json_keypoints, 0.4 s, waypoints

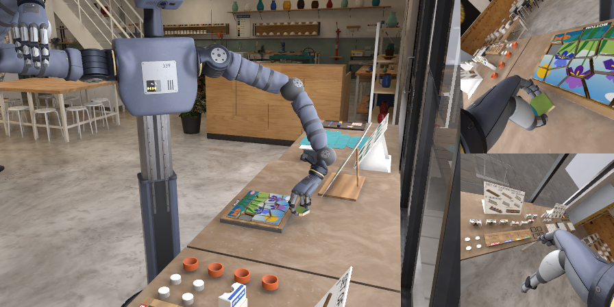R 479 -339 639, 0 0 -100, 100 0 0, 96, tips 15 -12 123, 21 106 124, 4 106 125, -13 107 122, -28 104 102. L 352 460 54, 0 0 -100, -21 98 0, 45, tips 15 -17 124, 24 -76 126, 6 -77 125, -10 -42 58, -21 -41 53. Camera 1532 -256 696, -90 33 -29, 35 94 -1
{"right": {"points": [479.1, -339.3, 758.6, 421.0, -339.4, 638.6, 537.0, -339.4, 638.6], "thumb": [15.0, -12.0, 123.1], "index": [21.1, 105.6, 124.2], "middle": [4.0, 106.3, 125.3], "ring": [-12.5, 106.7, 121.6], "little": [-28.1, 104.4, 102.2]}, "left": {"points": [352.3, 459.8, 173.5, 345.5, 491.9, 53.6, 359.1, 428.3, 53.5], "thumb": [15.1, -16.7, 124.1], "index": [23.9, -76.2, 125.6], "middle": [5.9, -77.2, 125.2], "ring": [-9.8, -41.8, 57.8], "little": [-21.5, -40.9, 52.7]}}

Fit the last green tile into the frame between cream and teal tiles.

{"right": {"points": [479.8, -339.3, 759.1, 421.8, -338.8, 639.1, 537.7, -339.7, 639.1]}, "left": {"points": [338.7, 422.4, 183.5, 345.7, 446.8, 63.6, 330.7, 398.9, 63.5], "thumb": [15.0, -23.1, 123.4], "index": [23.7, -73.5, 125.3], "middle": [6.7, -73.2, 124.5], "ring": [-9.9, -41.1, 58.3], "little": [-20.8, -40.1, 53.5]}}
